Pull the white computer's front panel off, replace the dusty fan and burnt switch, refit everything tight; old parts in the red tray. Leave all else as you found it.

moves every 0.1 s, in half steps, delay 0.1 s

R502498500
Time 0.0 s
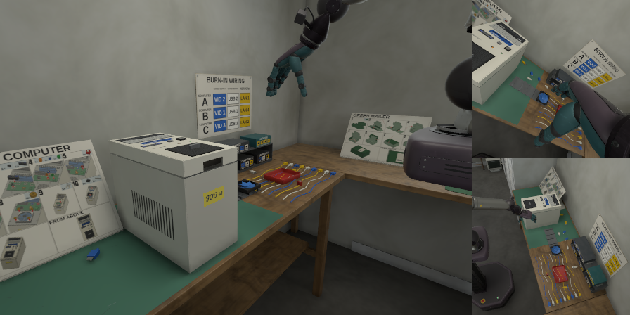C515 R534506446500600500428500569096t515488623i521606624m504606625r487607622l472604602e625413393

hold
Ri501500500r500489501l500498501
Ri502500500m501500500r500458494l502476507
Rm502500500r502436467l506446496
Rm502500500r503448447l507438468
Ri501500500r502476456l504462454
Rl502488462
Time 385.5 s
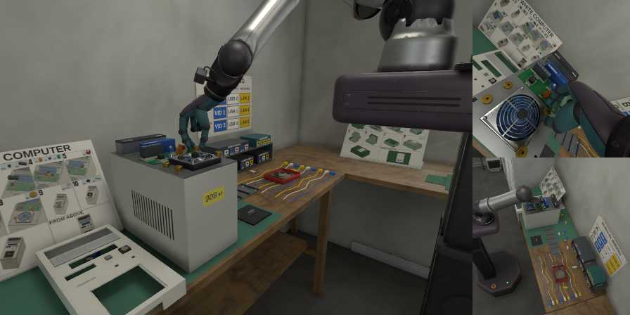C515 R471539422501600501404501527022t515529624i523565625m506565625r490541566l478539560e549424452

R504496503498378502500
R502496502498382502500
R498494502498380502500
R500494502498374502500
R502494502498368500500
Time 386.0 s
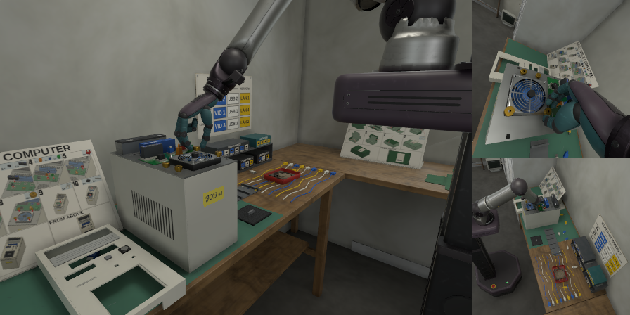C515 R470539422499600501416500446022t515529624i523565625m506565625r490541566l478539560e544416443

R506496503498360498500
R505498505501354496500
R503500505501348496500e415566487
R501500504501346496500
R502500502500346498500
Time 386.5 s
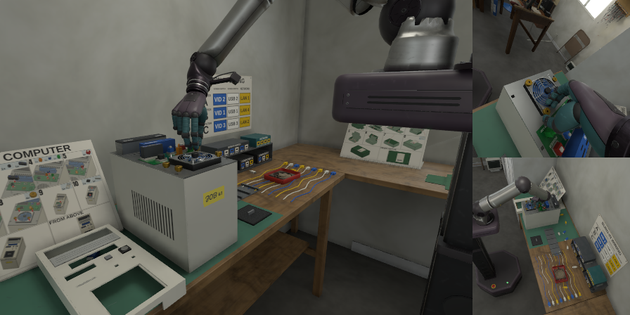C515 R471539422499600500499500400022t515529624i523565625m506565625r490541566l478539560e530425440

R500502502500346498500
R500504500500346498500e417554443
R498504500502350498500
R498504498502364498500
R498504498502386498500
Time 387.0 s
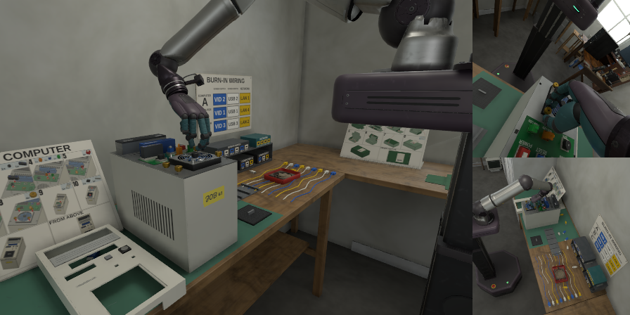C515 R471540423499600500585501447022t515529624i523565625m506565625r490541566l478539560e516434431

R498502498500422498500
R500500500
hold
hold
hold
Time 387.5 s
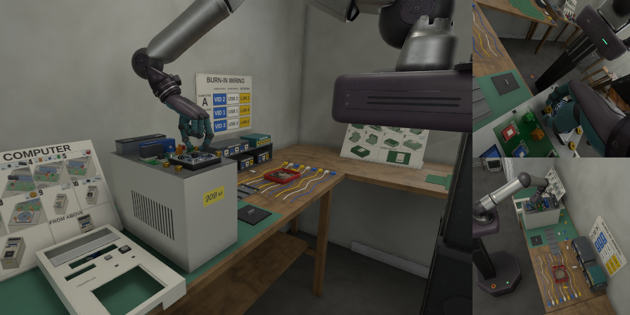C515 R470540423500600500598500479022t515529624i523565625m506565625r490541566l478539560e512435427

hold
Rt500504500i500495500m500495500
hold
Rt500504500i500495500m500495500
Rt500504500i500494500m500495500
Ri500499499m500495500
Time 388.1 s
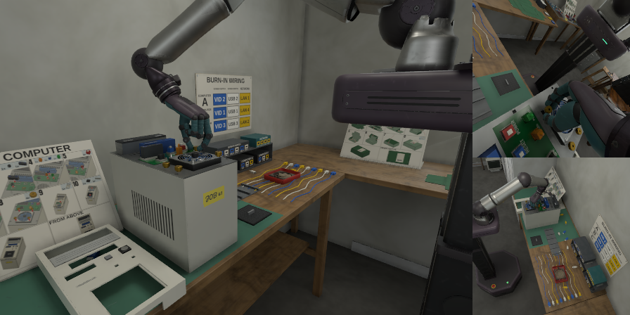C515 R470540423500600500598500479013t515533624i523561626m506560625r490541566l478539560e512435426

R502498500500504500500t500503500i500500499m500499500
R502500500500528500500t500502499i500496499m500499499
R502500500500560500500t500507498i499492499m500497498r500500498l501501498
R504500501500598500500t500508497i499491498m499495497r500500497
R504498501500624500500t501509498m499495498l501501497
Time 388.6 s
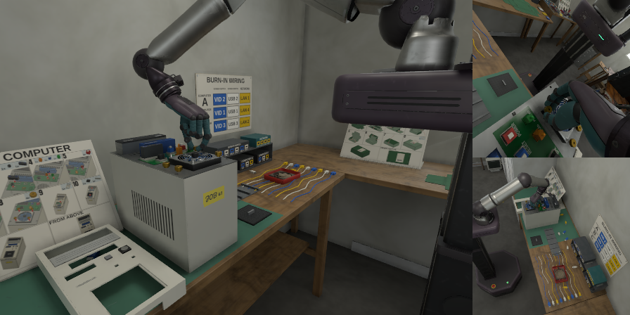C515 R470540423500600500592500462009t515535624i524559626m507558625r490541565l479539559e514435430

R504498501500642502500r500500497
R502498500500650502500t502509497m500496499r500500497l500500498
R502498500498654502500t503511497l500500498e577450548
R504498501498654502500t503512496i498493498r500500497l500500498
R504498501498654502500t503513496l500501498
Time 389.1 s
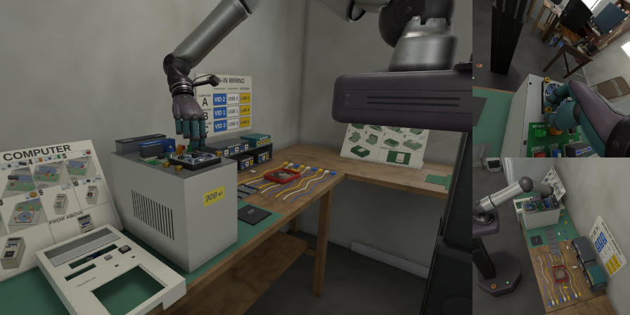C515 R470540423500600501521501402008t515534624i524557625m506556625r490541561l479540555e527428440

R504498501498654502500m500496498r500501497l500501498
R504498499498650502500t503514495i498493497l500501498
R504498499500646502500r500501498l500501498
R504498499500638500500r500501498l500501498
R504500499500632500500m500497499
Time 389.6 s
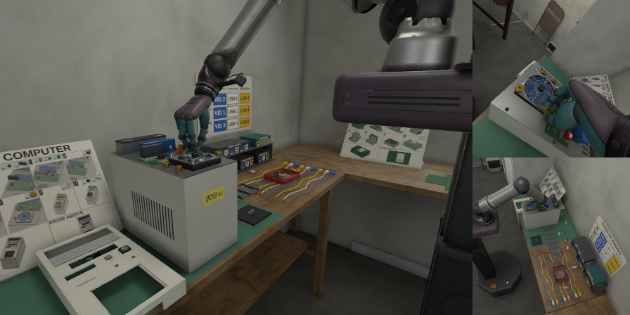C515 R470540423500600500427500431008t515534624i524557625m506556624r490542557l478542552e542418443

R504500499500626500500
R505500497500622500500e561566582
R505498497502624500500
R503498496502630500500e489578549
R503496496502638502500
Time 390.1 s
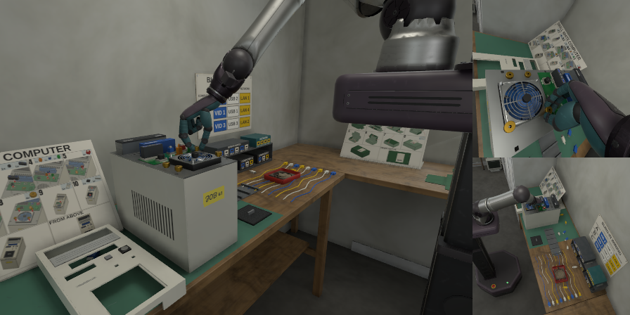C515 R471541423501600500401501511008t515535624i524558625m506557625r490542556l478542551e551427455

R501496496502646502500e407556486
R501498496502650502500
R499498496502652500500e382552453
R498498498502652500500
R498496498502654498500
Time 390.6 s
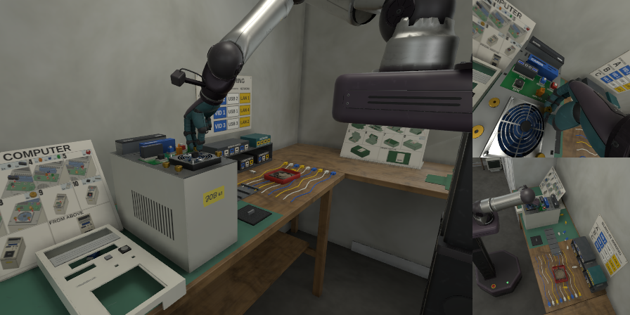C515 R471541423499600499456501590008t515535624i524558625m506556625r490542556l478542551e533437450

R498496498502654498500e414562457
R498498498502654498500
R500498498502654498500
R500498498500654498500e456542472
R500498500500654500500
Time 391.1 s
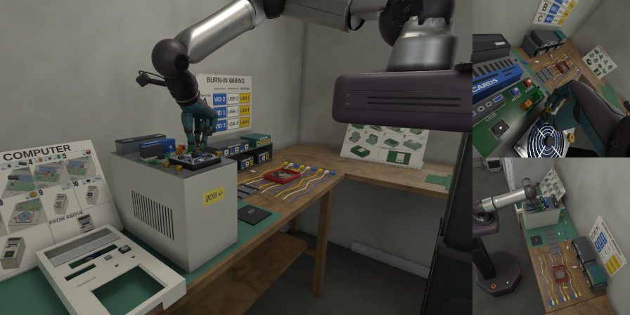C515 R471541422500600500555500583008t515534624i524558625m506556625r490542556l478542551e519448444

R500498500500654500500
R500498500500654500500
R500498500500654500500
R500498502500654502500
R502498502500650502500e554532560
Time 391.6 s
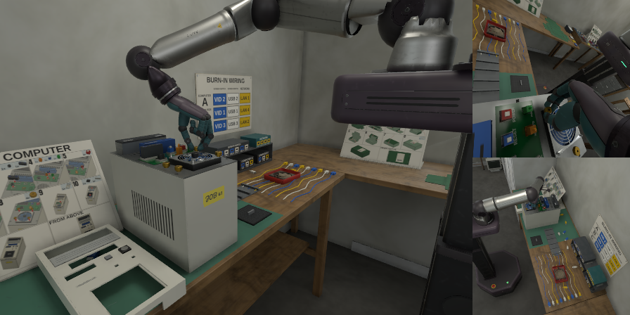C515 R471541422500600501600500494008t515534624i524557625m506556625r490542556l478542551e520454447

R502498502500636502500
R502498502498616502500
R502498500498578502500
R502498500498544502500
hold
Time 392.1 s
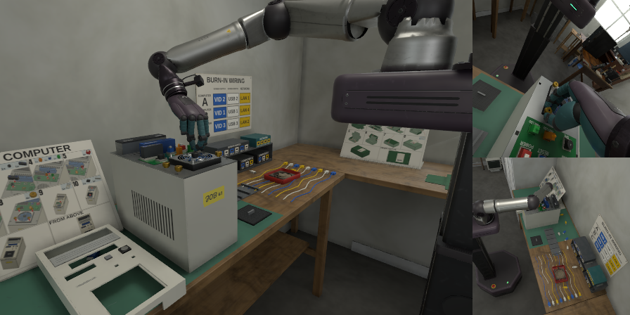C515 R471540423500600500566500425008t514534624i524557625m506556625r490542556l478542551e531457456

hold
hold
hold
R504498501500500500500
hold
hold
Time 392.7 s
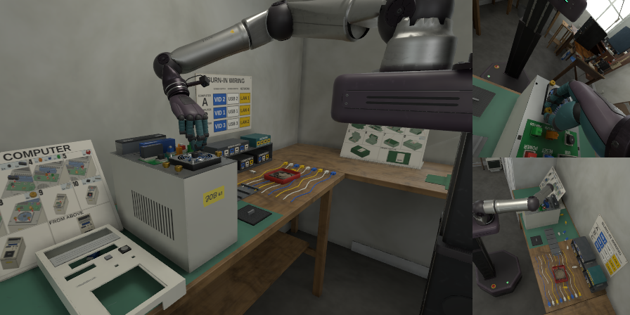C515 R471540423501600500562499421008t514534624i524556625m506556625r490542556l478542551e531457456

hold
R502498500t504513496i499495498r500501500
R502498500502494502500t502506499i500498500m500499500
R500498500502470502500t500499500i500501500m500501500r500499500
R500498500502438502500t500497500i500503500m500503500r500499500
R498498500500402502500t500496500i500505500m500505500
R498496500500376502500t501496500i500507500m500508500r500500503l500499503
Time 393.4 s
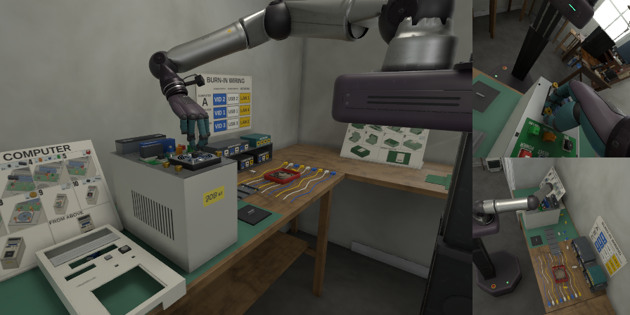C515 R471540423500600500580500439015t514530624i524559625m506559625r490542556l478542551e527457453

R498492500500358500500i500506500r500499503
R498492500500350500500t501500500r500499507l501498506e450458438
R500492500502346500500l500499503e462440441
R500494500502344500500l500500503
R502496500502344500500r500500502l500500502
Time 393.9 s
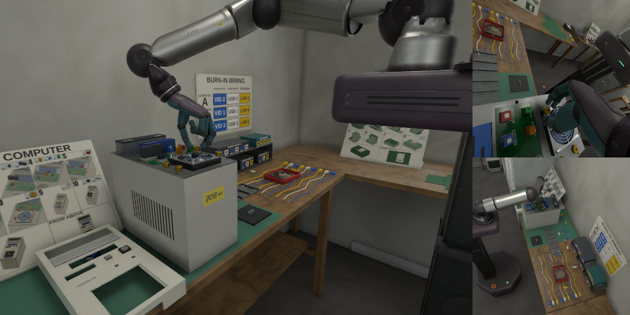C515 R471539422499600500594501533022t515528624i524565625m506565625r490541563l478540556e518449442

R502496500500344498500r500500502
R502496500500344498500r500500502
R502498498502344498500l501500501
R502498498502346500500e553442521
R503498496500346500500
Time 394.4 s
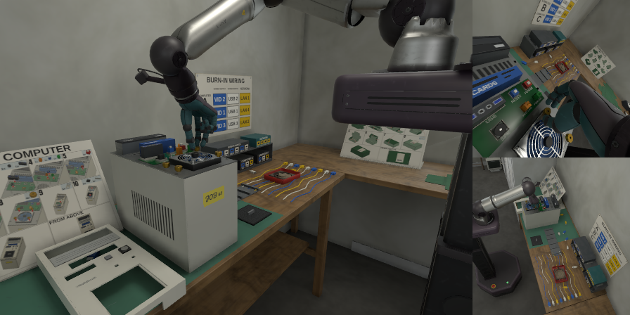C515 R470539423500600500518500598022t515528624i524565625m506565625r490541565l479540559e523437442

R504498499500346500500l500499501
R504498499500346500500e599452548
R507498497500346500500
R507498497500346500500
R507498497498348502500e607466539
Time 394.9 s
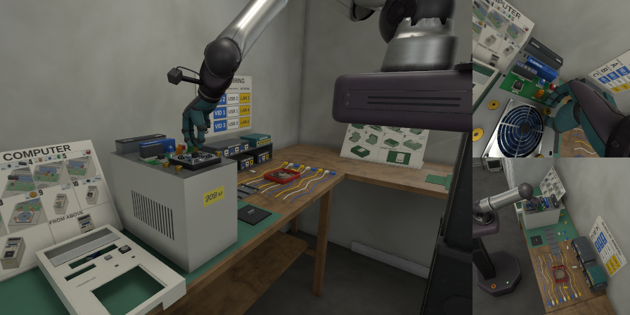C515 R470539423501600501424500565022t515528624i524565625m506565625r490541566l478539559e541427450

R506498499498354502500
R506498501498364502500
R504496503498374502500
R500496502498376502500
R498494502498374502500
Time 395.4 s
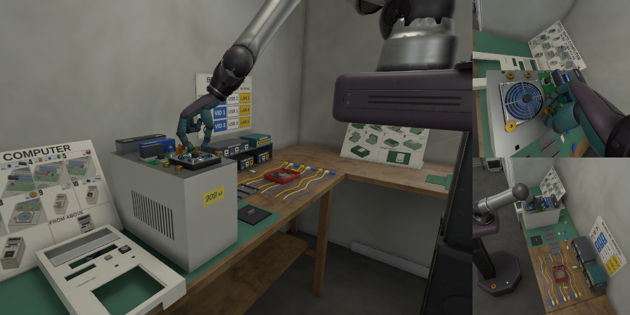C515 R471539422501600501403501478022t515528624i524565625m506565625r490541566l478539559e548418447

R500494502498370502500
R503496505498366500500
R505498505498358498500e431542488
R503498505500352498500
R502498502500348498500
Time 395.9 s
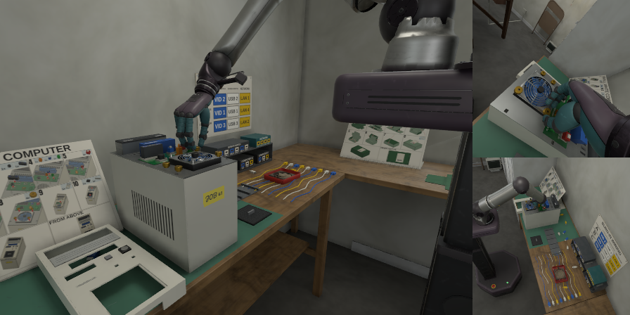C515 R471539422499600500460500409022t515528624i524565625m506566625r490541566l478539559e537421442

R502498502500348498500
R502500502501348496500e409568466
R500502502501348496500
R498504500503348496500
R498506500502350498500
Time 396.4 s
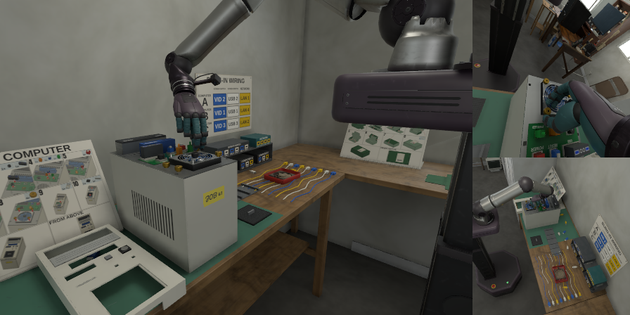C515 R471540423499600500558501419022t515528624i524565625m506566625r490541566l478539559e521432436

R498504500502364498500
R498504500500386498500
R498500500500424498500
R500500498500458498500
hold
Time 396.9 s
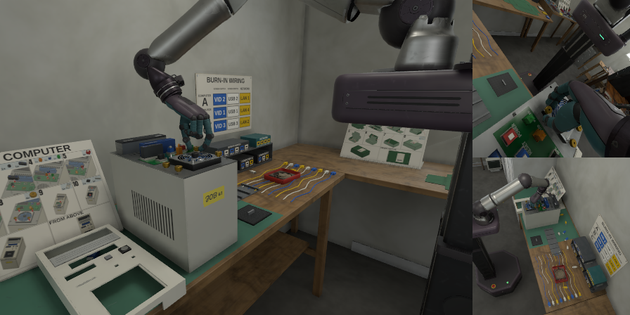C515 R470540423500600500597500476022t515528624i524565625m506565625r490541566l478539559e513435428

hold
hold
hold
Rt500505500i500496500m500495500
hold
Rt500505500
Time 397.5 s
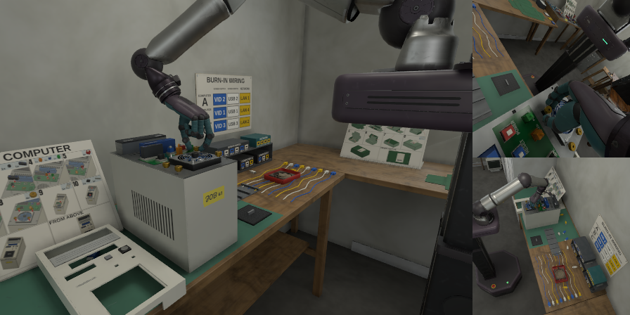C515 R470540422500600500598500479018t515530624i524563625m506563625r490541566l478539559e512436427

Rt500505500i500496500m500495500
Rt500504500i500496500m500495500
R502498500500506500500t500499500i500501500m500495500
R502500500500532502500t500503499i500499499m500499499
R502500500500564502500t501509497i499496498m500498498r500500499l500500499
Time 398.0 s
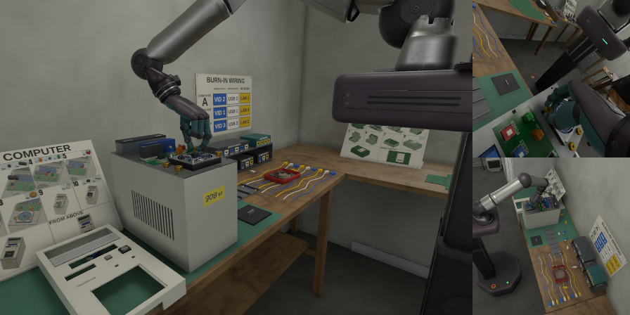C515 R470540422500600500597500477011t515533625i524561625m506558626r490541566l478539559e513436428

R504500503500602502500t501512497i499494499m500497498r500500497l501500497
R504498503500630500500i499494499m500496498
R506498503498650500500t502511496m500496498r500500497l501501497e561472557
R506498501498658500500t504512496i498493498m500496498r500500497l501501497
R506498501498662502500t505514495m500495498
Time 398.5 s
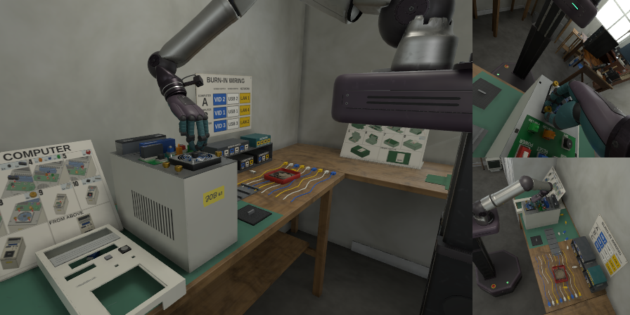C515 R470541423500600501556501417008t513536624i524559625m506557624r490541562l479540556e522432437

R506498499498662502500r500500497l500500498
R506498499498664502500m500497499r500500497l500500498
R506498499498662502500l500500498
R506498499498658502500
R505498497498652502500r499501498l500501499
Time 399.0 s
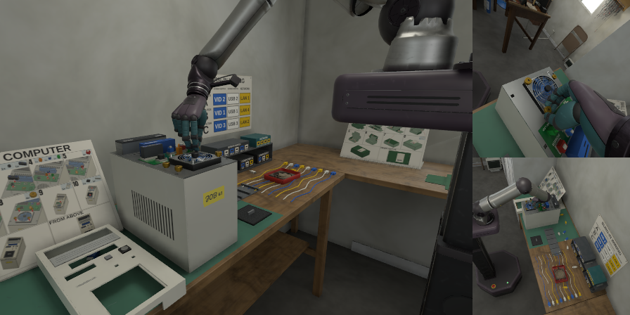C515 R470541423500600500453500412008t514535624i523559625m506556624r491540558l479540553e539420443

R505498497498646500500
R507500495500640500500
R507500495500636498500t505516495r500501499l500501499e562554574
R507498495500636498500
R505498495500642500500
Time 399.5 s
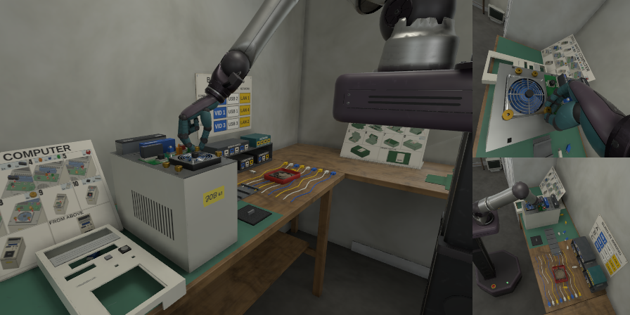C515 R470541423500600500401500490008t513534624i523558625m506555624r490542556l478541551e551423453

R503498494500650500500
R501498494502656502500e403556483
R501496494502660500500
R501496494504662501500t509515495r500501500e379552450
R499496494504662499500
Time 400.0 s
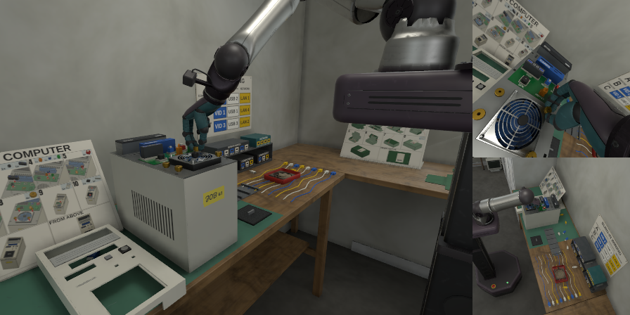C515 R471541423500600498440501580007t512535624i523558625m506555624r490542556l478542551e536434451

R499496496504662499500e399564452
R499496496502660498500
R498498498502662498500
R498498498502662498500
R498498500502662498500e460542475
